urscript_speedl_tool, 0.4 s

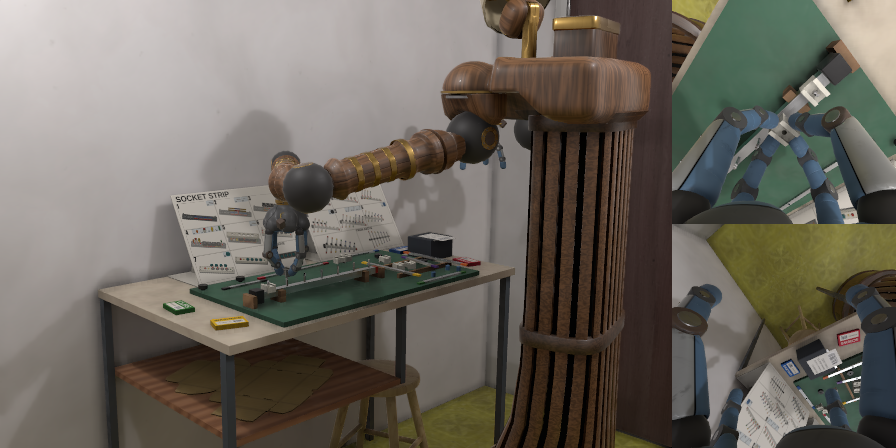R 516 254 2757, 0 100 0, -54 0 -84, 195, tips 0 -110 179, 109 0 179, 0 109 179, -109 0 179. L -137 472 1986, -1 100 0, -75 0 -66, 23, tips 0 22 178, 23 0 178, 0 -21 178, -23 0 178. Base. Camera 573, 0 17 98, 100 0 0

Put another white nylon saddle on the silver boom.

speedl(in_tool([0.000, 0.000, 0.000, 0.00, 0.00, 0.00]), a=5) # right
rq_move(0) # right
set_thumb([0.000, 0.000, 0.000]) # right
set_index([0.000, 0.000, 0.000]) # right
set_middle([0.000, 0.000, 0.000]) # right
set_ring([0.000, 0.000, 0.000]) # right
speedl(in_tool([-0.001, -0.001, 0.024, 0.00, 0.00, 0.00]), a=5) # left
rq_move(245) # left
set_thumb([0.000, 0.000, 0.000]) # left
set_index([-0.002, 0.003, -0.002]) # left
set_middle([0.000, -0.002, 0.001]) # left
set_ring([0.000, 0.000, 0.000]) # left
set_base([0.000, 0.000, 0.000])
